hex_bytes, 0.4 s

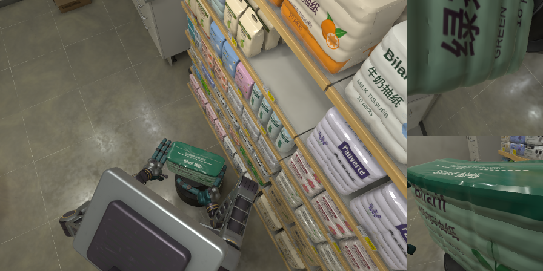R -93 1905 547, -33 15 93, 94 14 31, 202, tips 0 -151 211, 37 169 202, 0 170 201, -37 169 201. L -345 2010 674, 40 69 61, -26 72 -65, 202, tips 0 151 211, 37 -165 205, 0 -164 206, -37 -164 206. Camera 2512, -3 92 40, 100 4 0

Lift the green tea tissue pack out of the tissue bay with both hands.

8018157EE8008008000008008008008008008008008008008007FC80E7D7808803800800800000800800800800800800800800800800800800
